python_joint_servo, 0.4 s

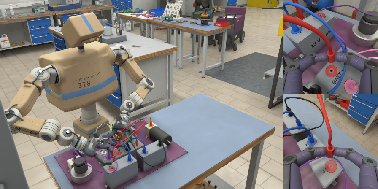R joints 59 57 -65 94 -28 -3 162, 570 -254 150, 67 55 -50, 64 -77 0, 9, tips 0 -14 130, 0 11 130. L joints 52 5 -73 84 -23 -29 147, 454 -148 96, 43 -76 -50, -87 -49 0, 9, tips 0 13 130, 0 -12 131. Torso joints 497. Base. Camera 1305 -797 906, -64 63 -44, 72 69 -4
right.servo_j([1.026, 0.995, -1.136, 1.639, -0.493, -0.050, 2.822])
right.gripper.move(0.009)
right.move_thumb(0.000, -0.014, 0.130)
right.move_index(0.000, 0.011, 0.130)
left.servo_j([0.905, 0.090, -1.266, 1.463, -0.410, -0.514, 2.574])
left.gripper.move(0.009)
left.move_thumb(0.000, 0.013, 0.130)
left.move_index(0.000, -0.012, 0.131)
torso.move(0.497)
base.move(0.000, 0.000, 0.000)

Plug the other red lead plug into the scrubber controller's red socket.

right.servo_j([1.032, 1.004, -1.132, 1.645, -0.500, -0.046, 2.827])
right.gripper.move(0.000)
right.move_thumb(0.000, -0.003, 0.124)
right.move_index(0.000, -0.007, 0.118)
left.servo_j([0.910, 0.096, -1.259, 1.479, -0.423, -0.523, 2.584])
left.gripper.move(0.000)
left.move_thumb(0.000, -0.011, 0.111)
left.move_index(0.000, 0.024, 0.098)
torso.move(0.490)
